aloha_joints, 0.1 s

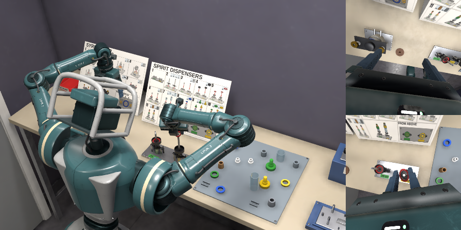R joints 115 33 -104 125 -103 69 75, 426 -48 1062, 48 18 -86, 38 -93 2, 25. L joints 122 57 -108 92 -73 99 -147, 467 333 1121, 0 0 -100, 0 -100 0, 110. Torso joints 410. Base. Camera -631 -781 2175, 64 45 -62, 53 -85 -7
[2.125, 1.000, -1.878, 1.603, -1.274, 1.726, -2.559, 1.00, 2.005, 0.570, -1.811, 2.186, -1.801, 1.199, 1.304, 0.23, 0.410, 0.000, 0.000, 0.000]

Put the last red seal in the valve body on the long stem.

[2.126, 0.999, -1.878, 1.601, -1.273, 1.727, -2.560, 1.00, 1.978, 0.562, -1.865, 2.202, -1.875, 1.163, 1.350, 0.22, 0.410, 0.000, 0.000, 0.000]
